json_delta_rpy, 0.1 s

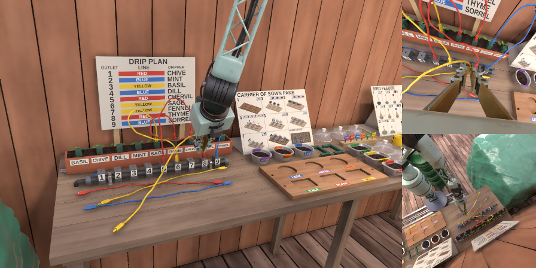R 392 -752 139, -11 -59 -80, -99 -1 14, 11. Base. Camera 774 166 602, -35 -85 -38, -93 36 6

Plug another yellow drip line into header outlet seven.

{"arm": {"position": {"x": 4.9, "y": -12.0, "z": -7.0}, "rotation": {"roll": -0.2, "pitch": -2.4, "yaw": -1.7}, "grip": 0.00}}
